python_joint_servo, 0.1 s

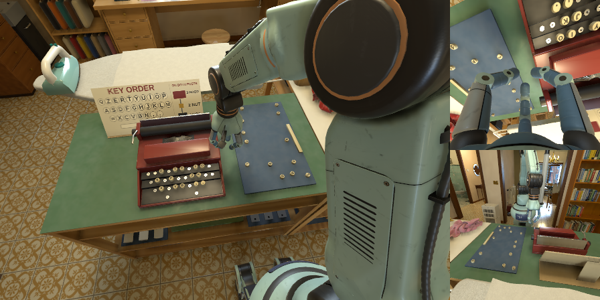R joints -17 21 107 -3 45 -23, 435 139 965, 0 0 -100, 74 68 0, 24, tips 0 -20 146, 18 10 147, -17 10 146. Torso joints 277. Base. Head -8 56. Camera 43 200 1515, 55 -8 -83, -14 -99 0
arm.servo_j([-0.303, 0.361, 1.868, -0.052, 0.782, -0.407])
arm.gripper.move(0.024)
arm.move_thumb(0.000, -0.020, 0.146)
arm.move_index(0.018, 0.010, 0.147)
arm.move_middle(-0.017, 0.010, 0.146)
torso.move(0.277)
base.move(0.000, 0.000, 0.000)
head.move(-0.138, 0.980)

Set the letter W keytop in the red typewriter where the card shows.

arm.servo_j([-0.182, 0.312, 1.950, -0.044, 0.748, -0.802])
arm.move_index(0.017, 0.009, 0.146)
head.move(-0.138, 0.978)
